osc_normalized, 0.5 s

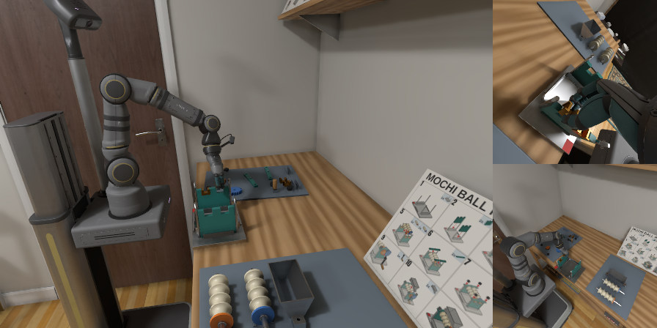R 383 -7 946, 0 25 -97, 3 -97 -25, 13, tips 13 23 105, 20 48 105, 5 48 105. Base. Camera 373 -955 1391, 11 92 -37, 99 -13 -5

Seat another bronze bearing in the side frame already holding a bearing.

[-0.002, 0.022, -0.020, -0.387, -0.019, -0.013, 1.00, 0.000, 0.000, 0.000, 0.000, 0.000, 0.000, 0.000, 0.000, 0.000, 0.000, 0.000, 0.000]
